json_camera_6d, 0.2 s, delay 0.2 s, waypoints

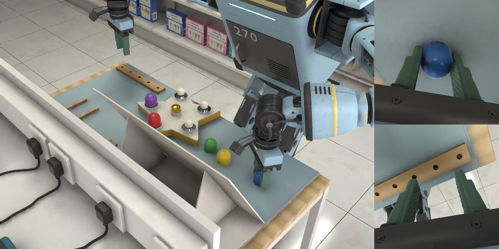R -225 -267 1441, 1 79 62, -52 -52 67, 47. L 193 138 1078, 1 79 62, -21 -60 77, 37. Base. Camera 809, -1 -78 -62
{"right": {"position": [-0.225, -0.267, 1.441], "rotation": [-0.851, 0.331, -0.407, -0.524, -0.522, 0.673], "gripper": 0.047}, "left": {"position": [0.193, 0.138, 1.078], "rotation": [-0.978, 0.134, -0.159, -0.208, -0.605, 0.769], "gripper": 0.037}, "base": [0.000, 0.000, 0.000]}

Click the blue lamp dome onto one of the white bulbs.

{"right": {"position": [-0.225, -0.268, 1.441], "rotation": [-0.851, 0.339, -0.401, -0.525, -0.521, 0.673], "gripper": 0.046}, "left": {"position": [0.178, 0.096, 1.076], "rotation": [-0.978, 0.132, -0.163, -0.209, -0.604, 0.769], "gripper": 0.024}, "base": [0.000, 0.000, 0.000]}
